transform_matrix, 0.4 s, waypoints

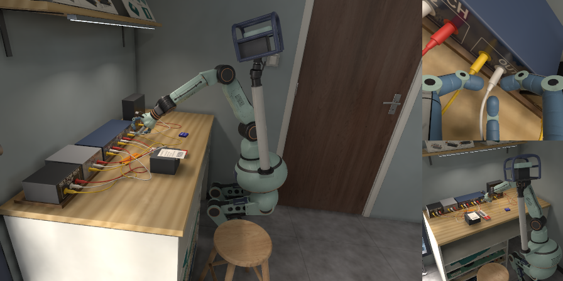R 633 178 45, 71 -1 -70, 15 -98 16, 26, tips 0 -22 132, 17 10 132, -18 11 132. Base. Camera 155 1435 569, 4 -92 -39, -99 -7 7
matrix: 0.689 0.145 0.710 0.633 0.214 -0.977 -0.007 0.178 0.693 0.157 -0.704 0.045; gripper: 0.026; thumb: 0.000 -0.022 0.132; index: 0.017 0.010 0.132; middle: -0.018 0.011 0.132
base: 0.000 0.000 0.000

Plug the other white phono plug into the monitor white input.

matrix: 0.702 0.115 0.703 0.615 0.201 -0.979 -0.040 0.153 0.683 0.169 -0.710 0.064; gripper: 0.033; thumb: 0.000 -0.025 0.132; index: 0.020 0.012 0.132; middle: -0.021 0.012 0.132
